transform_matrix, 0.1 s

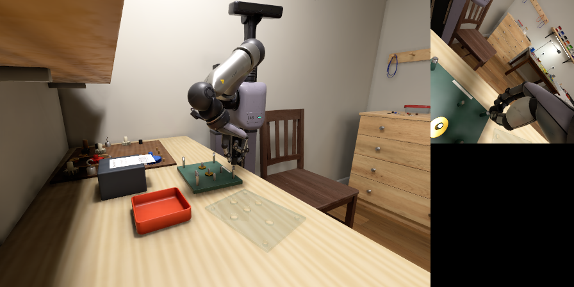R 444 -248 857, 0 0 -100, -1 100 0, 11, tips 12 27 104, 20 50 105, 5 51 105, -8 36 46. Base. Camera 945 -478 1043, -92 32 -25, 33 95 0
matrix: -1.000 -0.014 -0.003 0.444 -0.014 1.000 0.001 -0.248 0.003 0.001 -1.000 0.857; gripper: 0.011; thumb: 0.012 0.027 0.104; index: 0.020 0.050 0.105; middle: 0.005 0.051 0.105; ring: -0.008 0.036 0.046
base: 0.000 0.000 0.000

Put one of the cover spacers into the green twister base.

matrix: -1.000 -0.014 0.002 0.444 -0.014 1.000 -0.005 -0.250 -0.002 -0.005 -1.000 0.853; gripper: 0.000; thumb: 0.013 0.036 0.101; index: 0.019 0.045 0.103; middle: 0.005 0.046 0.103; ring: -0.008 0.036 0.047
